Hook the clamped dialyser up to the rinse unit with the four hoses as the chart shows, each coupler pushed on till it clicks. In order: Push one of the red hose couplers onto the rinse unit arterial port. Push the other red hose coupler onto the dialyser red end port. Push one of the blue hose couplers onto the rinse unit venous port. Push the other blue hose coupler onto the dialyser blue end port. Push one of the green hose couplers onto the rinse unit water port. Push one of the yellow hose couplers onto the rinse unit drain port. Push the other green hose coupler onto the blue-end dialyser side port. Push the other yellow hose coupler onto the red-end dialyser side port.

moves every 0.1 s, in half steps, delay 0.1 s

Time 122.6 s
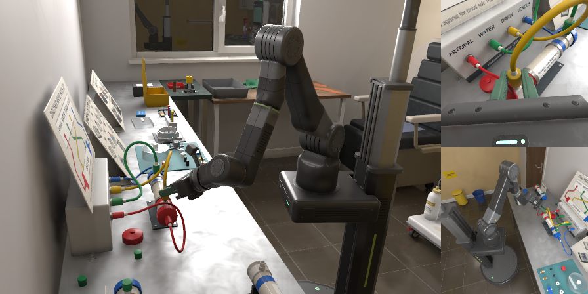C521 R462631502423550541547501588022e540525512

R501516502499500498500
R501518502
R501520502
R501522502
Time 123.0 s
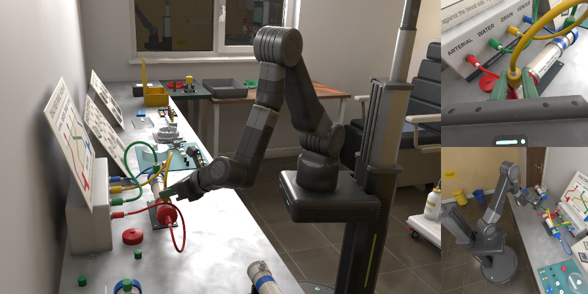C521 R462633502423549541547501588022e539526511

R501526502498500493500
R501530502
R501532502
R501532502
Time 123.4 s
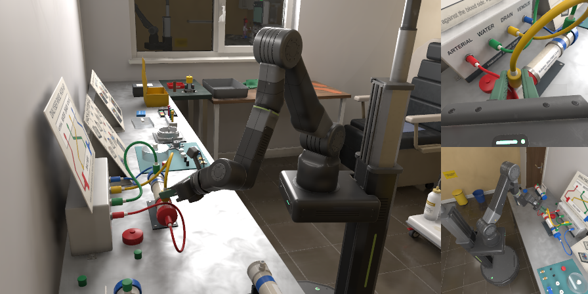C521 R462633502423549541548502588022e538527510

R501532502
R498500499500500500500
hold
hold
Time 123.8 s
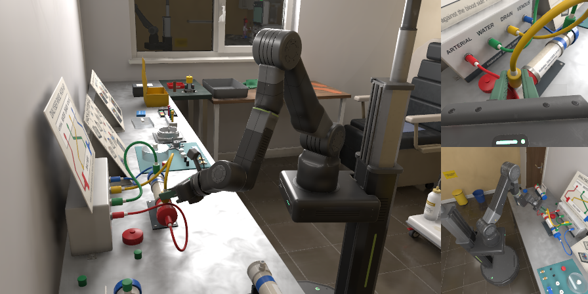C521 R462634502422548541548502588022e538527510

hold
hold
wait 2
R498496499
R498494499
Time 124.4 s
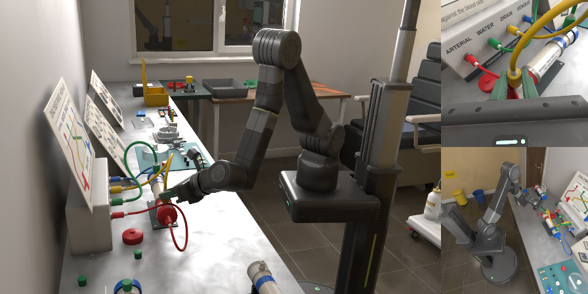C521 R462634502423548541548501588022e538527510

R498492499
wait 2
R498494499
R498496499499500502516
R498498499
hold
